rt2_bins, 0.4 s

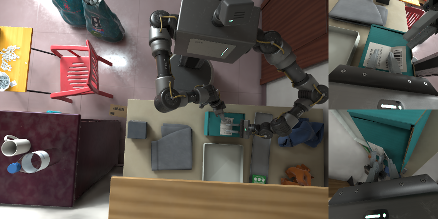R 443 190 134, 52 62 -58, -71 -7 -71, 26. L 501 242 105, 8 -82 -57, -100 -9 -1, 28. Base. Camera 536 -162 1235, -7 -1 -100, -17 99 0

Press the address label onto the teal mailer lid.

0 115 82 167 128 128 128 136 101 125 130 128 128 128 190 128 128 128
